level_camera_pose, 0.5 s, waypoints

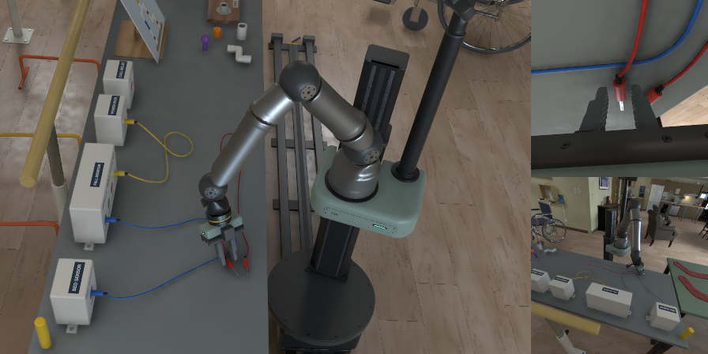R 42 1498 1107, 24 91 -35, 83 0 56, 26. Base. Camera 1523, 7 72 69, 100 -10 0
R510874527524591465583500556026 B500500500

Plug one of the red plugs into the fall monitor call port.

R510876527524591465583500556026 B499500500
